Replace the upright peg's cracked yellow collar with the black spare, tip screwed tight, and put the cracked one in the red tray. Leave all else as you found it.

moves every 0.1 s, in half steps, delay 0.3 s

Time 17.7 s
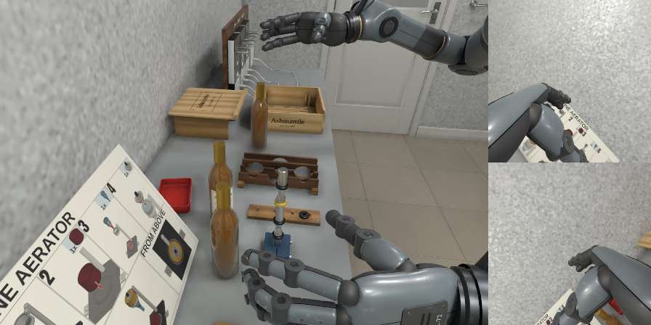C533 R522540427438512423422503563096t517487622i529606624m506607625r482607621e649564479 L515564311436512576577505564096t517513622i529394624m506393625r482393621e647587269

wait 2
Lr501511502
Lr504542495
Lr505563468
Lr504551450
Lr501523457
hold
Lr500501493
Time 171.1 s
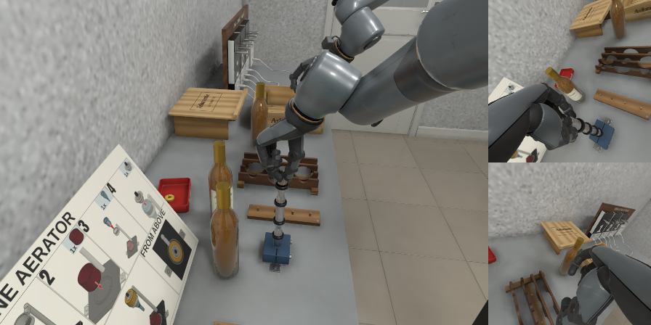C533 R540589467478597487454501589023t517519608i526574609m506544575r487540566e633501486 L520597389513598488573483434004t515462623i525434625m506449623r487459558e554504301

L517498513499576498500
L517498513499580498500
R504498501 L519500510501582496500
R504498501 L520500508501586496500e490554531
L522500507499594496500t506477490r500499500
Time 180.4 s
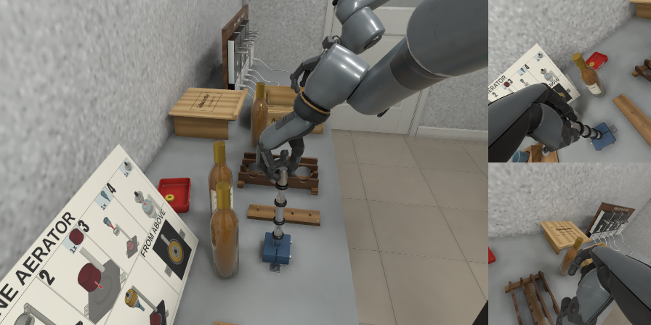C533 R540589468478597487454501589023t517519608i526574609m506544575r487540566e633501486 L520597390517599497597483482010t517466624i525440624m506439625r487460559e553504308

L499500503499578498500
L501500502499576498500
L501500502499574498500
L501500502499572498500
L501500502499572498500
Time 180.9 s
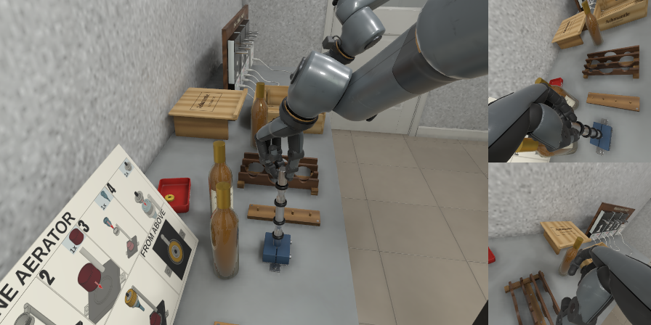C533 R540589468478597487454501589023t517519608i526574609m506544575r487540566e633501486 L520597390510598485556483419010t517466624i525440624m506440625r487458557e554502302

L501500502499576498500
L501502502499580496500
L501502502499584496500e494554525
L502502499499590498500
L502502499497598499500
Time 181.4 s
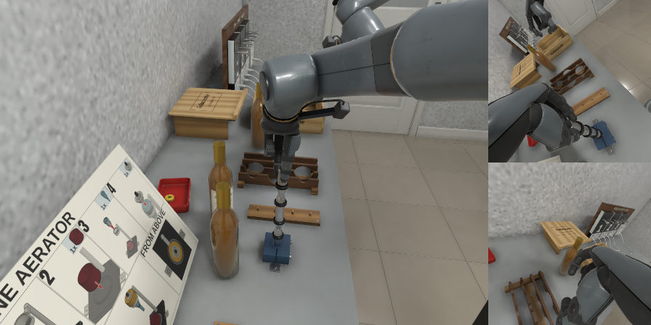C533 R540589468478597487454501589023t517519608i526574609m506544575r487540566e633501486 L520597390497598483489483402010t517466624i525440624m506440625r487458557e552512300

L502502499497606497500e501532572
L502502499497608497500
L502502499497608497500
L502502499497608499500e512506579
L502502499497608499500
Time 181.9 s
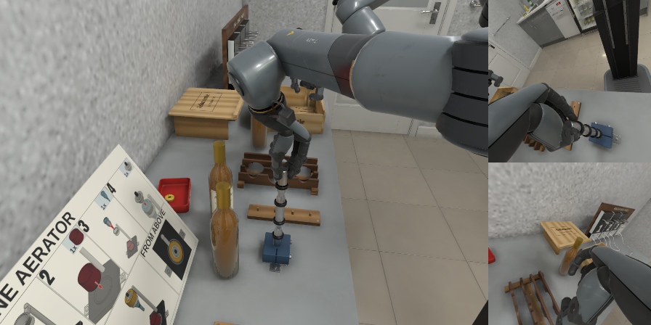C533 R540589468477597487454501589023t517519608i526574609m506544575r487540566e633501486 L520597390484598492415482450010t518466624i525439624m506440625r487458557e551525311

L502500499497608499500
L500500500497606499500e511496541
L500500500498600501500
L500500500498592501500
L500500500498572501500e499488503
